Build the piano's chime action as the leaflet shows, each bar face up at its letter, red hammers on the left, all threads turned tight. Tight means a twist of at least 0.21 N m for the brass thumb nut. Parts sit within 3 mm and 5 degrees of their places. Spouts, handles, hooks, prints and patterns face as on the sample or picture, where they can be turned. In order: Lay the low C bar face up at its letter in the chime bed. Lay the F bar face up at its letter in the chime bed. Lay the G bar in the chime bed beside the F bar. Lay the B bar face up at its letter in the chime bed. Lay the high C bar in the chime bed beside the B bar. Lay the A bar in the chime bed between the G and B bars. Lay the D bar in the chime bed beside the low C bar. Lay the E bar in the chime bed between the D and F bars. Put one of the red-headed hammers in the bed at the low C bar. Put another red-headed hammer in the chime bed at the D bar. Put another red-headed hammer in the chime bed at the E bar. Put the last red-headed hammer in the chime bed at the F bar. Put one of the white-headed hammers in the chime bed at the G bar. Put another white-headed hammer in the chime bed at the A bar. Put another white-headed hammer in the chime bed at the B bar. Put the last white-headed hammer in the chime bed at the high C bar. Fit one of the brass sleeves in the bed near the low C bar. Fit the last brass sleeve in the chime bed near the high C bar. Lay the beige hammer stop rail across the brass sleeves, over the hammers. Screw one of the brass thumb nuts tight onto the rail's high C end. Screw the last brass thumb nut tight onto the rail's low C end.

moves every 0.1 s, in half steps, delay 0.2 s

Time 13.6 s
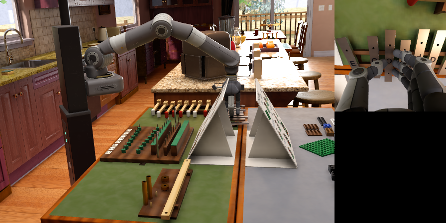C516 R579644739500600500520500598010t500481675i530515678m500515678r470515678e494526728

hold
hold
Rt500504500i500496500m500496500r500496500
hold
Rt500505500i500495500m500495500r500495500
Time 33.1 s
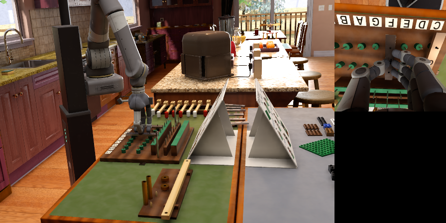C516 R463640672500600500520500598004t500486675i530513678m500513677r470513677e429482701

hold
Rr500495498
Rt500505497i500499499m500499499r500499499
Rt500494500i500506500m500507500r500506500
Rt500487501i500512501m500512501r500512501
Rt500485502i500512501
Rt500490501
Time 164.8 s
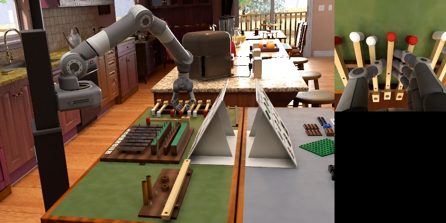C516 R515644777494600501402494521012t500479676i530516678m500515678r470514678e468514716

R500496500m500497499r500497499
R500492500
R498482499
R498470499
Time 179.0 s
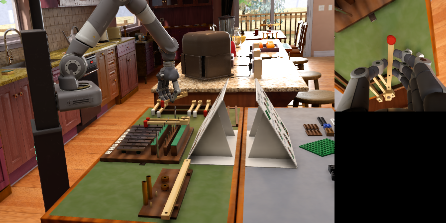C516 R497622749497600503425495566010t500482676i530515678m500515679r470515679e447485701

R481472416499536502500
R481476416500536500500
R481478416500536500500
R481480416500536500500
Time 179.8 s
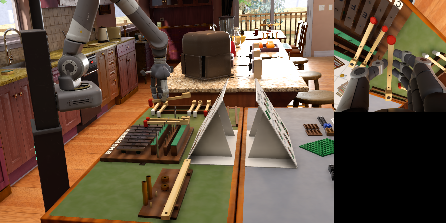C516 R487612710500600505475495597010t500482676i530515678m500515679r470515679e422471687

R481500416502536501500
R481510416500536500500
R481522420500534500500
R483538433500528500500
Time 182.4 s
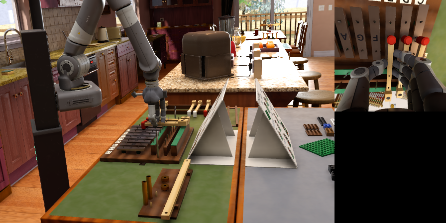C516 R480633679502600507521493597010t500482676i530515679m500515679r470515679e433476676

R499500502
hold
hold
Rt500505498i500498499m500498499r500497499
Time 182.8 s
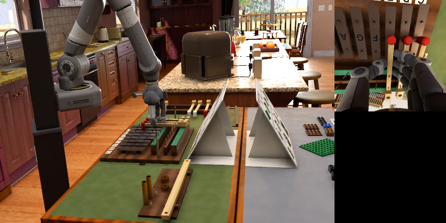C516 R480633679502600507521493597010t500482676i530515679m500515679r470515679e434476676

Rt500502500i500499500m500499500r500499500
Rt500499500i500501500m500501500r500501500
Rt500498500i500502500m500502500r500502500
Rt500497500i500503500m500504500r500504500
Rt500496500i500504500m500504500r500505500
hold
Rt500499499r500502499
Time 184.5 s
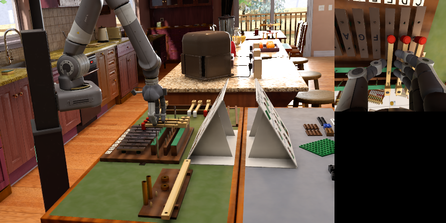C516 R480629679502600507521493598019t500478676i530520678m500520678r470521678e431475677

R516432566497474501500
R524452580497468501500
R530470586499466502500
R532484587499464502500
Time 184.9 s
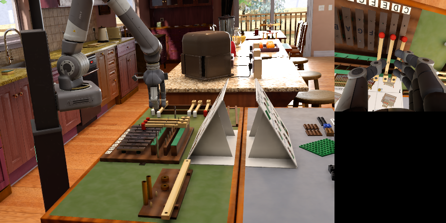C516 R484613693502600506502494600019t500478676i530520678m500520678r470520678e417469683

R532492585500464500500
R536498582500464500500
R540502580500464500500
R544506577500464500500
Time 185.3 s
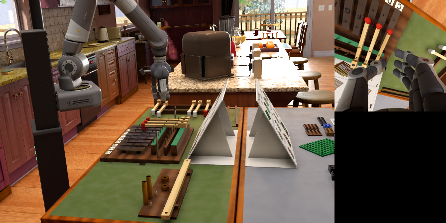C516 R491610711500600505475495597019t500478676i530520678m500520678r470520678e424471687

R547508575500464500500
R548510573501464498500
R552512571501464498500
R555514565500464500500
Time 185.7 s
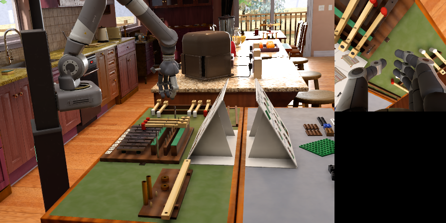C516 R501612728498600504449496586019t500478676i530520678m500520678r470520678e437477691

R558516565500464500500
R560518564500464500500
R564520561501464498500
R568522559503466499500
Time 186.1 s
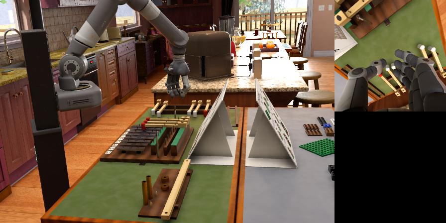C516 R512615741496600503430496571019t500478676i530520678m500520678r470520678e447484695

R570524555502466501500
R572526552500464500500
R574530551501464498500
R575534547503466499500
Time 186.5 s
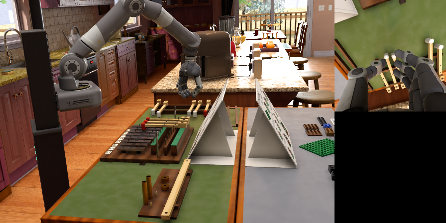C516 R529620755494600502412494547019t500478676i530520678m500520678r470520678e464502703

R571536540503470499500
R558536531501476498500
R542534524501482498500
R525526512501490498500
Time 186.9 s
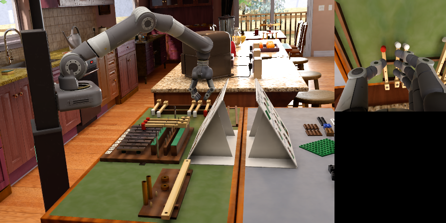C516 R543627763493600501404493527019t500478676i530520678m500520678r470520678e472517709

R511516504501496498500
R503508502
hold
hold
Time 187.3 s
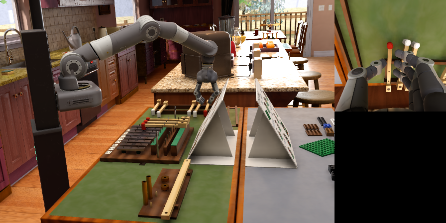C516 R547632766493600501402493520019t500478676i530520678m500520678r470520678e476527713

hold
hold
R501510507
R501520514500498500500
R502532517
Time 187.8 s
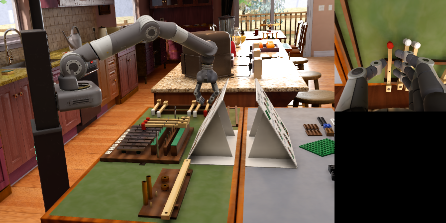C516 R548633766494600501402494520019t500478676i530520678m500520678r470520678e476528713

R503538515
R501538510
R501532503
R500522500
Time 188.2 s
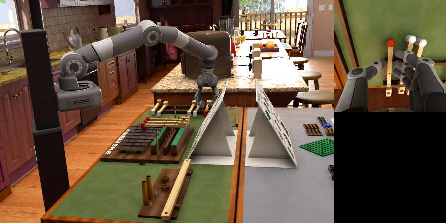C516 R548640769494600501402494519019t500478676i530520678m500520678r470520678e477533716

R500514500
hold
hold
hold
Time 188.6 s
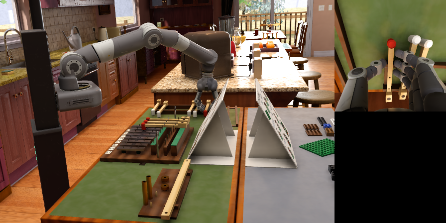C516 R548645770494600501402494519019t500478676i530520678m500520678r470520678e478536717

Rt500505500i500495500m500495500r500495500
hold
Rt500505500i500495500r500495500
Rt500502500i500495500m500495500r500498500
Rt500500499i500499500m500495500r500500499
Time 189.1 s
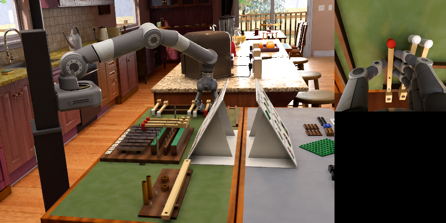C516 R548644770494600501402494519012t500481676i530516678m500517678r470516678e478536717

Rt500503498m500500499r500498499
Rt500507498i500499499m500500499r500497499
Rt500508498i500498499m500499499
R500496500i500497498
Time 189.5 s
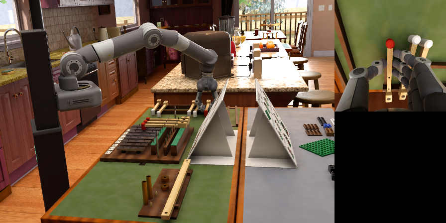C516 R548644770494600501402494519011t500480676i530515678m500515678r470516678e478536717

R500492500t500506498m500497499r500497499
R500482500i500496499r500496499
R500470500
R501466498
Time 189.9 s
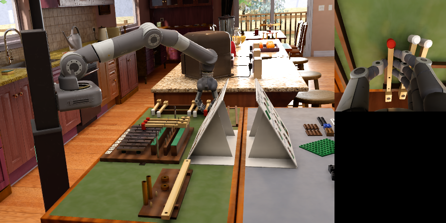C516 R548644770494600501402494519010t500482676i530515678m500516678r470516678e478536717

R499474497
R500486500
hold
hold
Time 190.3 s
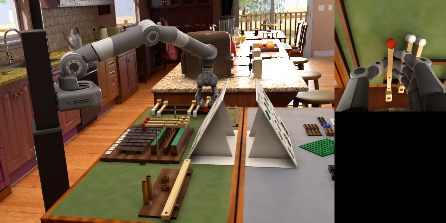C516 R548638769494600501402494519010t500482676i530515678m500516678r470516678e477532716

hold
hold
R495488497
R488474493500504500500
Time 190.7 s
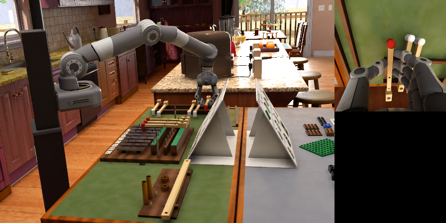C516 R548637770494600501402494519010t500482676i530515678m500516678r470516678e477532716

R470458483500512500500
R448450471500520500500
R431450456501526498500
R420454446501532498500
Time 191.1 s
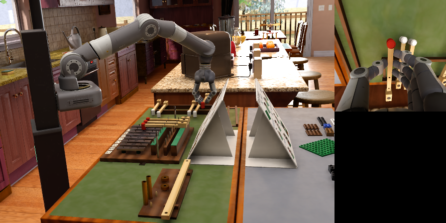C516 R541629766494600502404494528010t500482676i530515678m500516678r470516678e473519711

R418462442500536500500
R419466440499536502500
R421472437499536502500
R424474432500536500500
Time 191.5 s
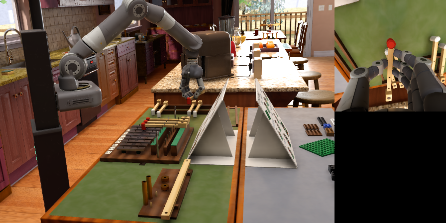C516 R526622756497600503413496548010t500482676i530515678m500516678r470516678e464502704

R426478428500536500500
R431480427499536502500
R435482424499536502500
R438484423500536500500
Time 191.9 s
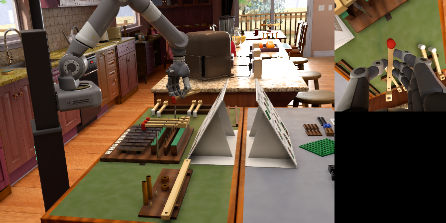C516 R509616740499600504429496571010t500482676i530515678m500516678r470516678e449486696

R441486421502536501500
R446490417502536501500
R450492414501536503500
R452494413499536502500
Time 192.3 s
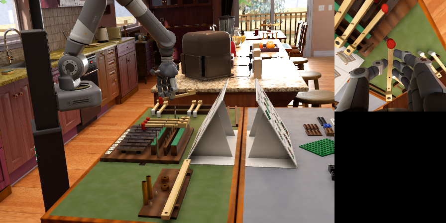C516 R495613721501600505455495589010t500482676i530515678m500516678r470516678e430474688

R456498411500536500500
R460500408502536501500
R464504404502536501500t500505498i500497499r500495498
R468510402502536501500
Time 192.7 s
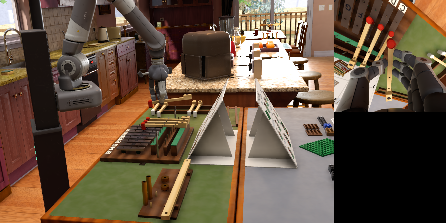C516 R486612704502600506478495597010t500482676i530515678m500516678r470516678e421470685

R470516403502536501500
R474522407502532501500
R481528420500528500500
R486534435500522500500
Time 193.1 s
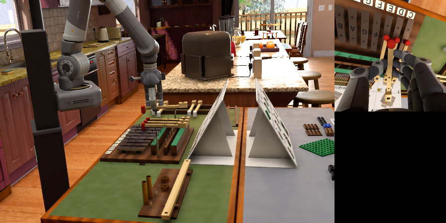C516 R478616680503600508508492599010t500482676i530515678m500516678r470515678e415469679

R491536456500514500500
R495536472500510500500
R498528487
R500518496
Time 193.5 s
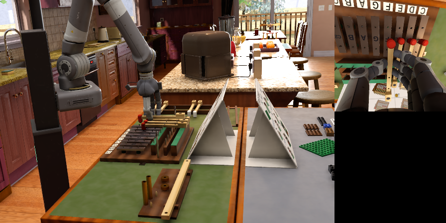C516 R476623669504600508520491598010t500482676i530515678m500516678r470515678e421471674

hold
hold
R500500500498500499500
R499500502
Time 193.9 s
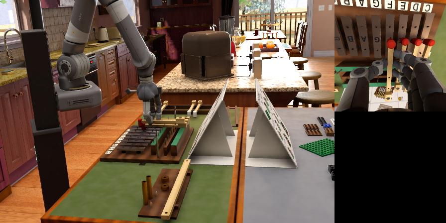C516 R476626669504600508521491597010t500482676i530515678m500516678r470515678e423472673

hold
hold
hold
R502508501499498502500
R502516501498498503500
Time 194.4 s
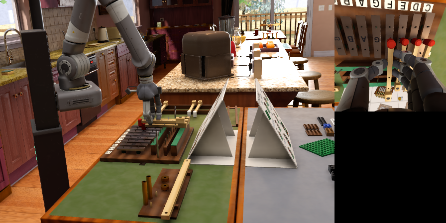C516 R476626669504600507521492597010t500482676i530515678m500516678r470515678e423472674

R502520501
R500522500
R498522499
R500522500
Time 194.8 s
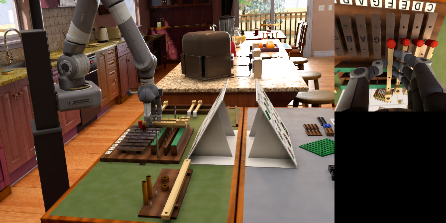C516 R476629669503600507520493598010t500482676i530515678m500516678r470515678e428474673

R500518500
R500512500
hold
hold
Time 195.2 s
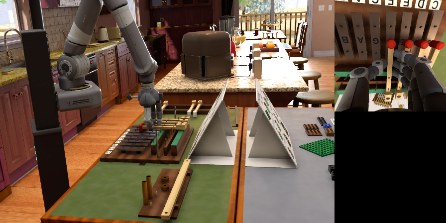C516 R476633669503600507520493598011t500482676i530515678m500516678r470515678e431476671

hold
hold
R500500500
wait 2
Rt500503499i500499499m500499499r500498499
Rt500501500i500499500m500499500r500499500
Rt500498500i500501500m500502500r500502500
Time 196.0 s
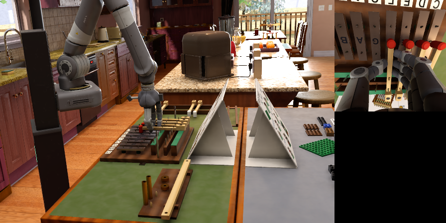C516 R476634669503600507520493598011t500482676i530515678m500516678r470515678e432476671

Rt500497500i500503500m500503500r500503500
Rt500497500i500503500m500504500r500503500
Ri500503500m500502500
Rm500501500r500502500
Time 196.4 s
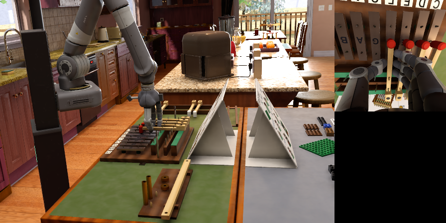C516 R476634669503600506520493598015t500479676i530517678m500518678r470517678e432476671

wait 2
R500498500
R500492500
R500480500
R499458506500498500500m500501500
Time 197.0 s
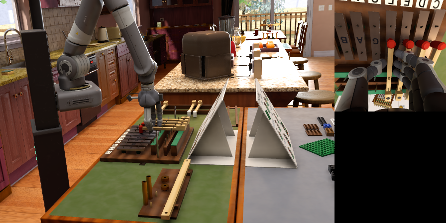C516 R476634669503600507520493598018t500478676i530520678m500519678r470519678e431476671

R499434518500492500500
R501428539500484500500
R505442565497472501500
R507462582497464501500
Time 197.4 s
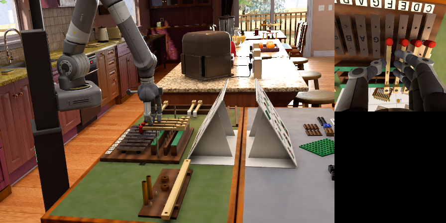C516 R476625671503600506518493598019t500478676i530520678m500520678r470520678e423472675

R505478588499462502500
R505490585499462502500
R506496586500462500500
R506500586500462500500
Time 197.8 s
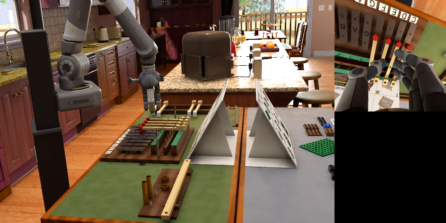C516 R477615689501600505490495599019t500478676i530520678m500520678r470520678e415469683

R505502585500462500500
R504504587500464500500
R506506586500464500500
R506508586500462500500
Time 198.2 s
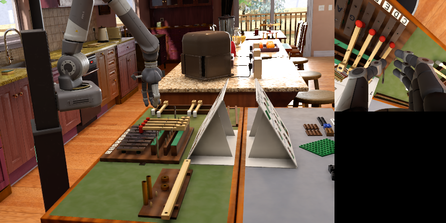C516 R478615708500600504461496592019t500478676i530520678m500520678r470520678e420470687

R506508586502462501500
R505510585502462501500
R505512585500462500500
R504514587500464500500
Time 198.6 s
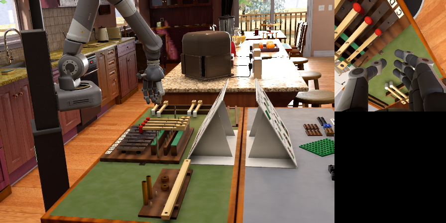C516 R479617725498600503440496580019t500478676i530520678m500520678r470520678e426472690

R504514587502464501500
R505516585502462501500
R506520584502462501500
R506524586502462501500
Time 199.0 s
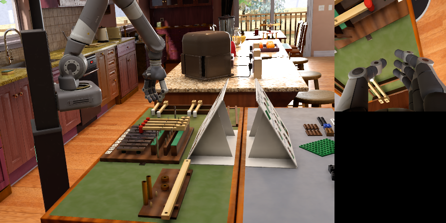C516 R480620746496600502418496556019t500478676i530520678m500520678r470520678e437479699

R505526585502464501500
R503530575502468501500e536538546
R503534559502474501500
R503532539500482500500
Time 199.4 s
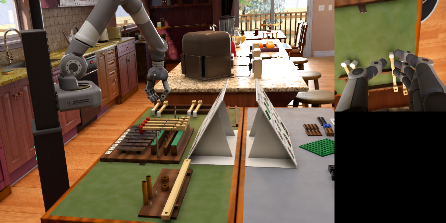C516 R482625763495600501406494534019t500478676i530520678m500520678r470520678e445485705

R501524519501492498500
R500514504
R500504500
hold
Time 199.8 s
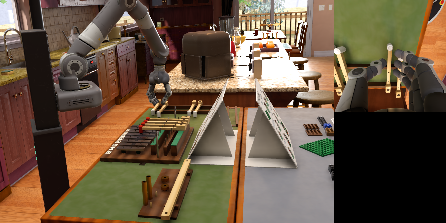C516 R482632772494600501402494520019t500478676i530520678m500520678r470520678e451492713

hold
hold
hold
R501512507
R501524514
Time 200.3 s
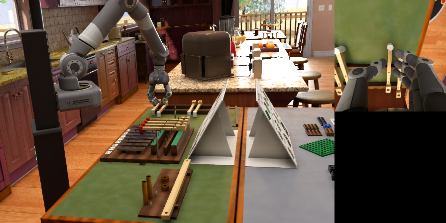C516 R482632772494600501402494520019t500478676i530520678m500520678r470520678e451492713

R502534517
R503538515500502500500
R501536510
R500530504
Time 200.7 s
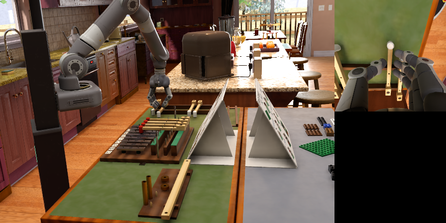C516 R483639775494600501402494521019t500478676i530520678m500520678r470520678e454497717

R500522500
R499516497
hold
R500502500
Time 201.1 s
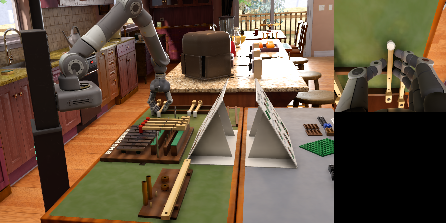C516 R483644776494600501402494521019t500478676i530520678m500520678r470520678e456500719

hold
hold
Rt500506499i500495500m500496500r500496500
Rm500495500r500495500
Rt500506500i500494500r500495500
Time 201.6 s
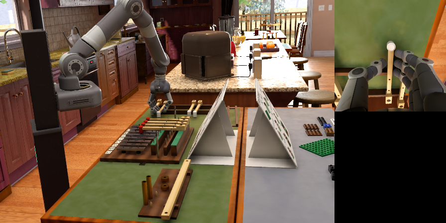C516 R483645776494600501402494521019t500478676i530520678m500520678r470520678e457500719

Rt500501500i500494500m500495500r500498500
Rt500502499i500499499m500499499
Rt500505498i500498499m500499499r500497499
Rt500508497m500498499
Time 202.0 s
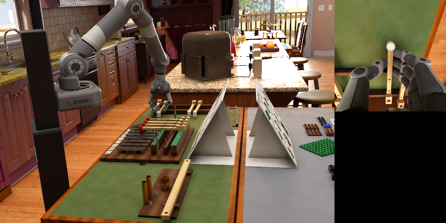C516 R483645776494600501402494521011t500481677i530515679m500516678r470516679e457500719

R500494500i500497498r500496498
R500486500i500496498m500497499
R500476500
R498468499
